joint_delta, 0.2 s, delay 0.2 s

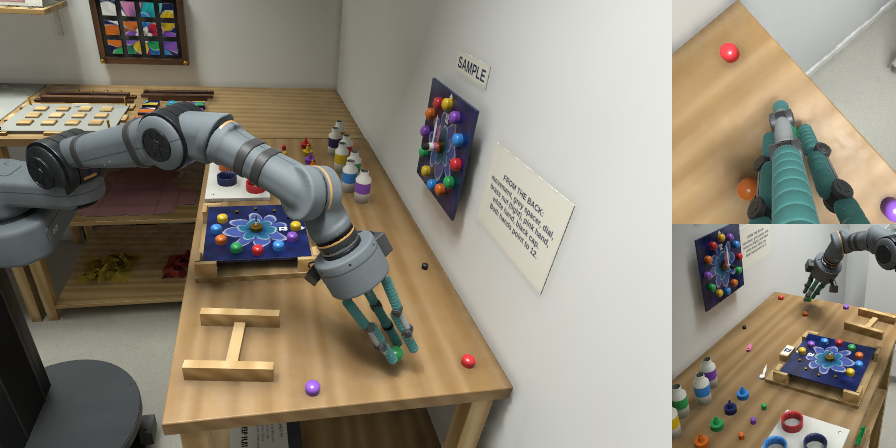R joints 10 24 61 47 -7 46 -51, 777 -380 34, 49 -25 -83, -4 -96 27, 28. Torso joints 643. Camera 551 -884 591, 18 83 -52, 98 -17 6

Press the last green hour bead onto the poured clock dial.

R308703346771585369465491 T501
